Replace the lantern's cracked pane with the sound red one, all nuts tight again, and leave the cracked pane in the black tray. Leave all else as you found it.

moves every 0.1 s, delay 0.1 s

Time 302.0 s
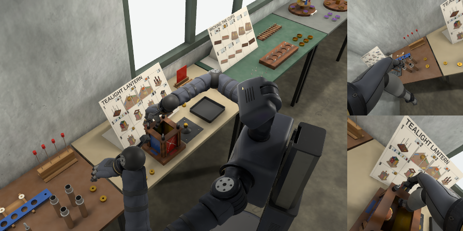C545 R471783522500600500428500570023t515527624i524565625m506565625r490541564l479539558e546746562 L444735408500600500589500455096t515512623i521394624m504394625r487393622l472396602e475745344

R500484500m499488495r500500497l501500498
R500482500l500500498
R500483500r500500497l500500498
R500486500
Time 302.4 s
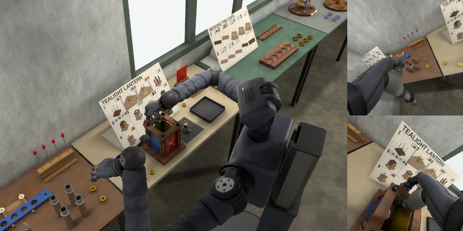C545 R471776522500600500428500570023t515527624i524565625m506565625r490540561l479540555e545742562 L445735408500600500589500455096t515512623i521394624m504394625r487393622l472396602e475746344

R500490500r500501497l500501498
R501494500
R501496500
R500497500r499501498l500501498
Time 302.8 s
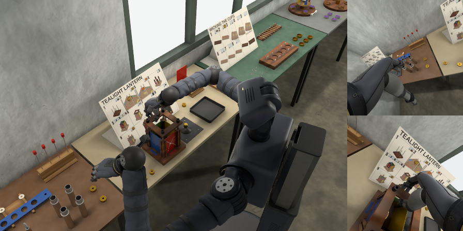C545 R471772522500600500428500570023t515527624i524565625m506565625r491541558l479541553e545740561 L445735408500600500589500455096t515512623i521394624m504394625r487393622l472396602e475746344

R500497500
R500497500
R500496500
R500496500
